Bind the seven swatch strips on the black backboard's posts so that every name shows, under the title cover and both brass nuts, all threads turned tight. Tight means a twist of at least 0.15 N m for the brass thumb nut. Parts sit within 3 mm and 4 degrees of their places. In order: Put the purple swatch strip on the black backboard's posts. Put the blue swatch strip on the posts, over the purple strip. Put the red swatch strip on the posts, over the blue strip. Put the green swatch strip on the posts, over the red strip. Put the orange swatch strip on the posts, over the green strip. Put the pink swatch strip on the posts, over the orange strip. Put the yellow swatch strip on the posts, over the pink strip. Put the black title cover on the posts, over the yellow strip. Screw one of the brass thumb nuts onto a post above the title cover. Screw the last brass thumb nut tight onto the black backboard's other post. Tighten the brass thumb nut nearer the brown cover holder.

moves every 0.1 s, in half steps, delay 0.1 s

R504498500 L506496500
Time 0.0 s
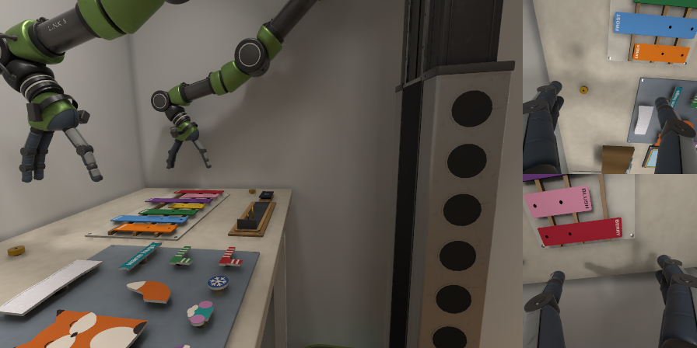C510 R437528488500600500402500518126t500425646i512574647m488574647e500442476 L407517378500600500598500482126t500575645i512426647m488426647e470430368

hold
hold
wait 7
R504490500e494488500 L506490498e494488500
R504478500e494474500 L506478498e494474500
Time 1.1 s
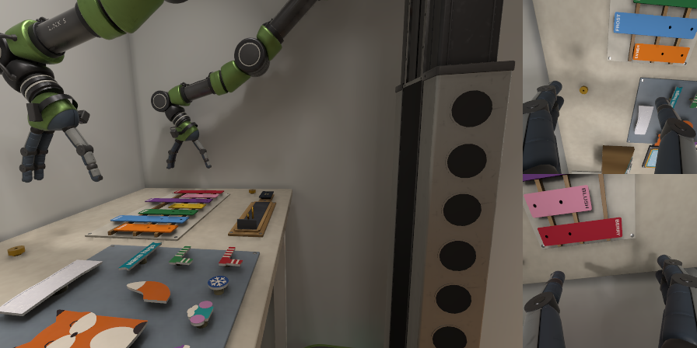C510 R437528488500600500402500518126t500425646i512574647m488574647e500441476 L407517378500600500598500482126t500575645i512426647m488426647e469429368

R504464500e492460501 L506464500e494460500
R504458498e492450501 L506458500e494450500
R504464498e492456501 L508464499e494456500
Re492470501 Le494468500
hold
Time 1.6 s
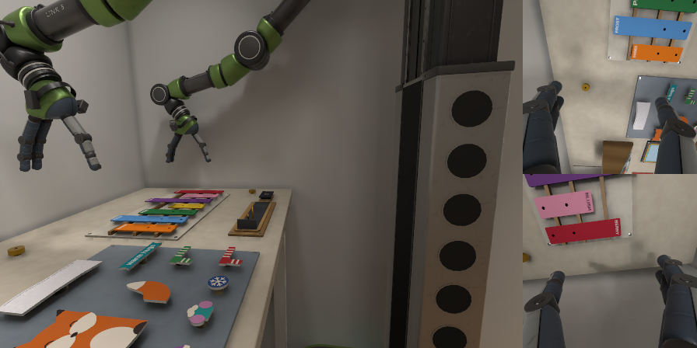C510 R437522488500600500402500518126t500425646i512574647m488574647e500436476 L407511378500600500598500482126t500575645i512426647m488426647e470424368

hold
L504494500
hold
hold
hold
R494502502503500512500t500507500i500493500m500493500 L495504492499492512500t500492500i500508500m500508500
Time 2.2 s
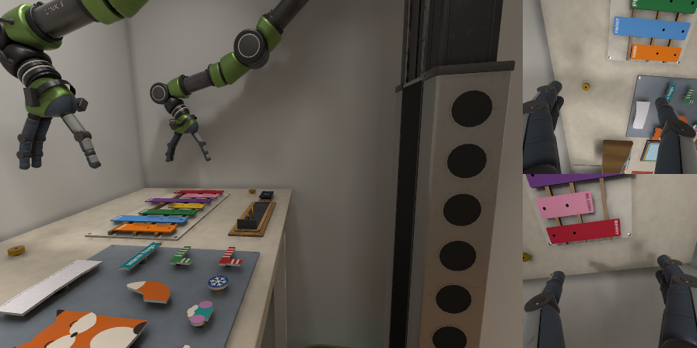C510 R437521488500600500402500518126t500425646i512574647m488574647e500435476 L407511378500600500598500482126t500575645i512426647m488426647e469423368

R484506503504500524500t500512500i500488500m500488500 L483514485498480522500t500488500i500512500m500512500
R490506503506500534500t500511500i500489500m500489500 L470524470495458538500t500489500i500511500m500511500
R508500499507500540500t500511499i500490499m500490499 L465528454493436551500t500489500i500511500m500511500
R532492496507500542500t500511500i500489500m500489500 L472528444494420555500t500489500i500511500m500511500
R551484490509500543500t500511500i500489500m500489500 L484526437496408552500t500489500i500511500m500511500
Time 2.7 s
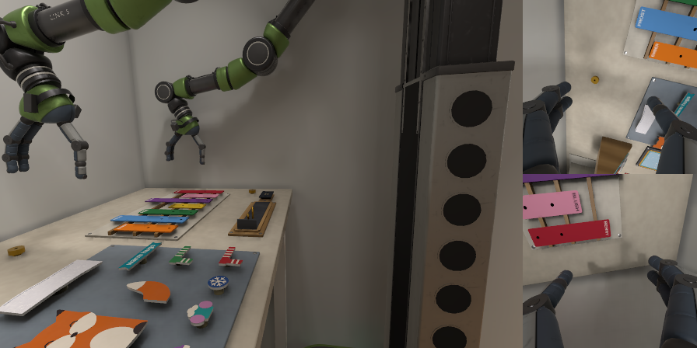C510 R435522488485599503403485518105t500438646i512560647m488560647e509443474 L402514374484599496599516500105t500562646i512440647m488440647e477432365

R571476487509500545500t500512500i500488500m500488500 L500522438501402546500t500489500i500511500m500511500
R589470484509498547500t500511500i500489500m500489500 L512522443505398540500t500489498i500511497m500511497
R615468480507498546500t500511500i500489500m500489500 L527522452510396533500t500489494i500511493m500511493
R639468476507498542500t500511500i500488500m500488500 L542524463516396527500t500488488i500512487m500512487
R657474473506500534500t500512500i500488500m500488500 L557528478521396521500t500488486i500512487m500512487
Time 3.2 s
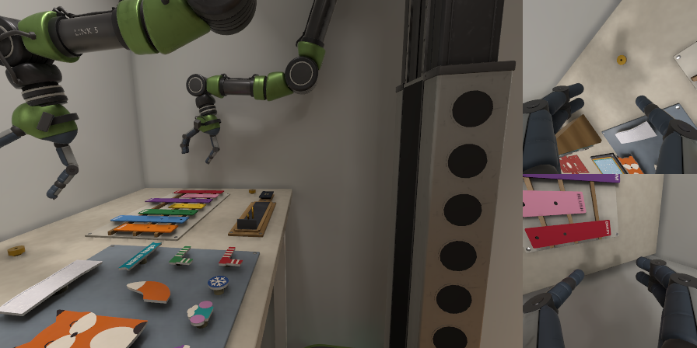C510 R448518486456589508412455516070t500456646i512543647m488543647e542459468 L400519362463590476569543558069t500544644i512458644m488458644e494447359

R667482473506500524500t500512500i500488500m500488500 L570532493527396516500t500494496i500501500m500501500
R670492470503500514500t500512500i500488500m500488500 L581536512533398510500t500493498i500505499m500505499
R670502470t500513500i500488500m500488500 L590540532538398503500t500498498i500501499m500501499
R668510470500500500500t500513500i500487500m500487500 L600542551544400497500t500495496i500505496m500505496
R666514471500500496500t500513500i500487500m500487500 L605542569547404491500t500490494i500508496m500508496
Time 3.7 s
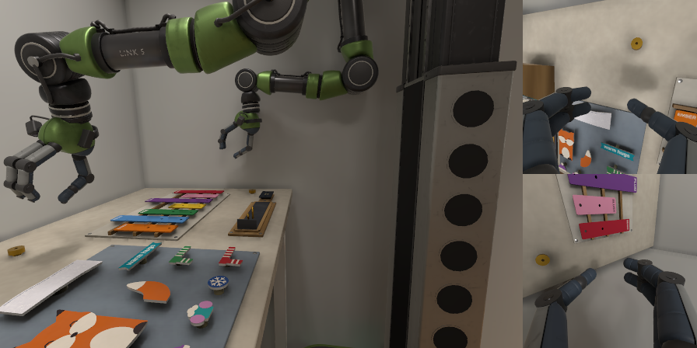C510 R483515480442581510420441514031t500476646i512524647m488524647e589459459 L416527361477593471501530595045t500531632i512469634m488469634e516457357

R661516473497502492500t500504499i500497499m500497499 L608540583549410487500t500502498i500499497m500499497
R651518474497502490500t500511496i500491497m500491497 L604536589549418483500t500503499i500499498m500499498
R621516480497502490500t500503499i500498499m500498499 L585528576543434483500
R587512484t500510497i500492498m500492498 L560518560533454488500t500502500
R549506491500500496500t500515493i500488495m500488495 L535510536520474493500
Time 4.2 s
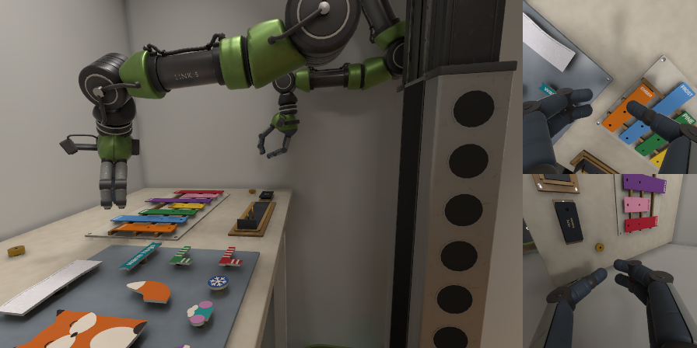C510 R512519475446584510418445516007t500489644i512513645m488513645e612449454 L435534377497600494449504586043t500530629i512471631m488471631e531461357

Rt500498501i500502501m500502501
Rt500502500i500498500m500498500
Rt500491504i500504503m500504503
Rt500500501i500500501m500500501
Rt500494503i500502502m500502502
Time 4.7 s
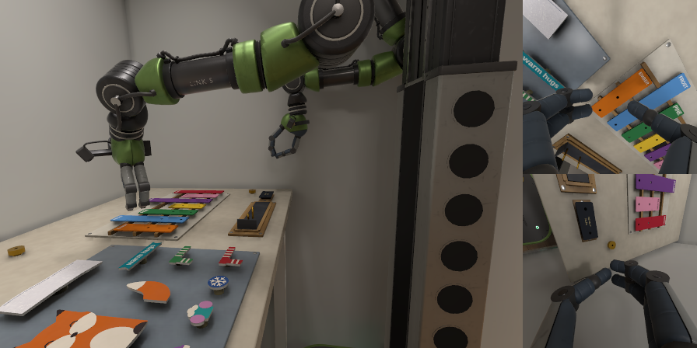C510 R516519474447585510417447516000t500493643i512509645m488509645e614448454 L438535381500600500442500582043t500531629i512470631m488470631e533461357

hold
hold
L504498500
R502498500
hold
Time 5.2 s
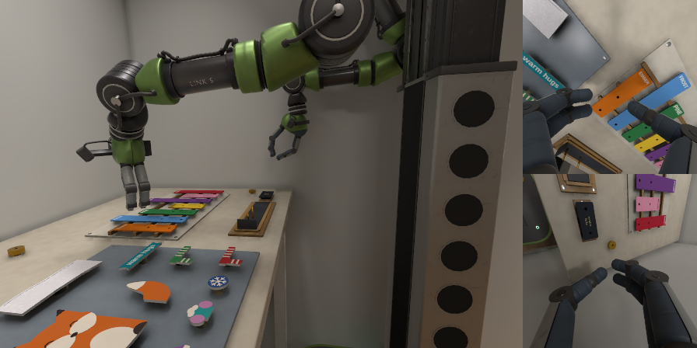C510 R517519474448585510417447516006t500488646i512511647m488511647e614448454 L439535381500600500442500582043t500531629i512470631m488470631e533461357

hold
L502498498
hold
R502500500
hold
B500501497
B499504489
B497508478
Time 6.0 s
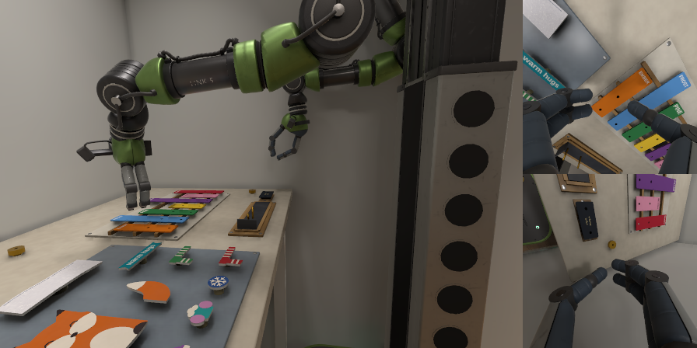C510 R517519474448585510417447516006t500488646i512511647m488511647e614448453 L439535381500600500443500582043t500531629i512470631m488470631e533461357

B495513466
B494517456
B494520447
B493523438
B493526431
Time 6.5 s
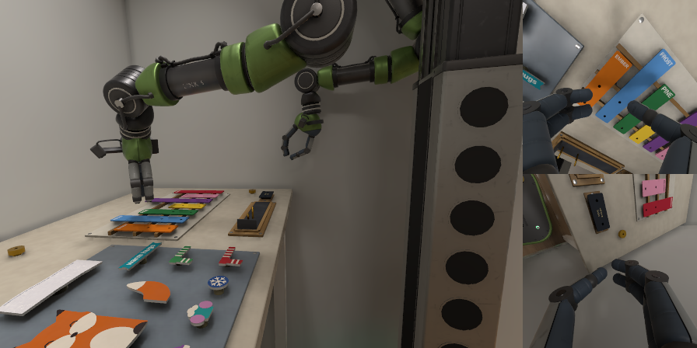C510 R530519473450585518421447529006t500488646i512511647m488511647e622448440 L438535394499600500457500590043t500531629i512470631m488470631e527461355

B492528427
B492528425
B492528423
B492529424
B492528426
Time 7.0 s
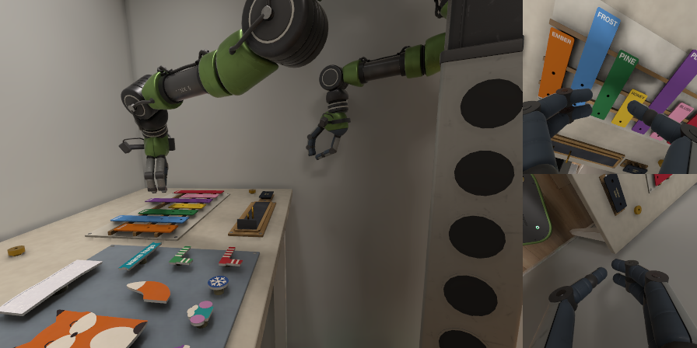C510 R553519466458585533433447552006t500488646i512511647m488511647e630448403 L441535420499600500487500599043t500531629i512470631m488470631e513461355

B493526431
B493523437
B494520445
B495517454
L503498503500498500500 B496514464
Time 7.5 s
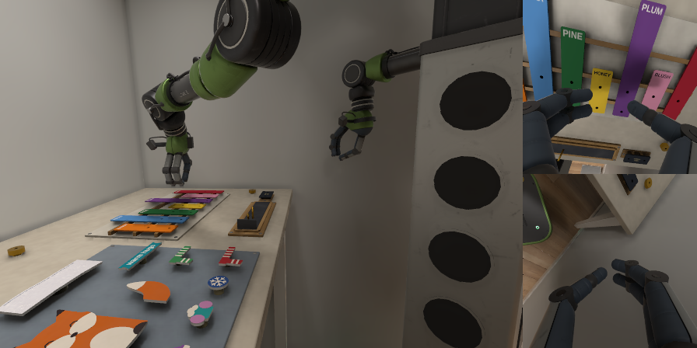C510 R566519458466584541446447565006t500487646i512511647m488511647e629448382 L447535436500600500508500600043t500531629i512470631m488470631e505461357

B496509475
B498504487
L503498500
R504500501
hold
